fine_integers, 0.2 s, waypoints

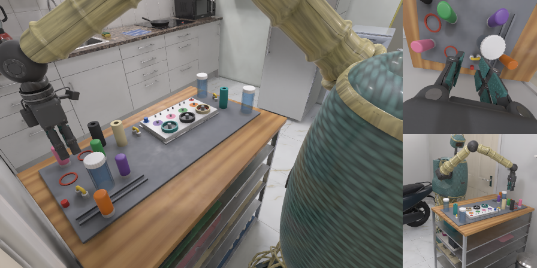R 733 247 174, 0 -1 -100, -98 21 0, 34. Base. Camera 168 403 546, 47 -65 -60, -82 -57 -2
73342,24717,17426,19722,-24380,46,3432,0,0,0

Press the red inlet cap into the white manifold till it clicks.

72163,29271,15377,20084,-24200,-7,3432,-6,1,-4
